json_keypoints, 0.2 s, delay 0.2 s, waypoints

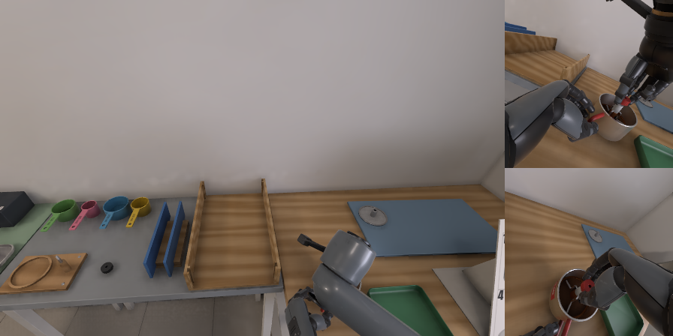R 490 -184 91, 0 0 -100, 80 -60 0, 21, tips 16 26 124, 25 63 125, 6 64 125, -13 41 66. L 420 -132 46, 54 -67 -50, -78 -63 0, 18, tips 17 -29 123, 25 -64 125, 6 -64 124, -13 -40 66. Base. Camera 138 9 649, 81 8 -59, 10 -99 0
{"right": {"points": [490.0, -183.9, 210.9, 473.9, -171.9, 90.9, 506.5, -196.4, 91.0], "thumb": [16.4, 26.5, 124.0], "index": [25.0, 63.5, 125.0], "middle": [5.6, 64.0, 124.9], "ring": [-13.1, 40.6, 66.4]}, "left": {"points": [354.7, -51.6, 106.5, 405.0, -144.3, 46.2, 434.7, -120.3, 46.1], "thumb": [16.9, -29.3, 123.4], "index": [25.1, -64.1, 124.6], "middle": [5.6, -63.8, 124.5], "ring": [-13.1, -40.4, 66.5]}, "base": [0.0, 0.0, 0.000]}

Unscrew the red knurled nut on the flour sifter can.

{"right": {"points": [490.3, -184.2, 210.5, 478.9, -182.9, 90.5, 501.9, -185.4, 90.6], "thumb": [19.9, 58.8, 111.5], "index": [24.0, 47.3, 119.1], "middle": [5.6, 48.5, 118.0], "ring": [-13.2, 40.7, 61.3]}, "left": {"points": [355.2, -52.3, 108.4, 405.3, -144.2, 46.8, 434.6, -120.4, 46.6], "thumb": [16.8, -28.9, 123.2], "index": [24.8, -63.9, 124.5], "middle": [5.6, -64.0, 124.5], "ring": [-13.2, -40.4, 66.9]}}
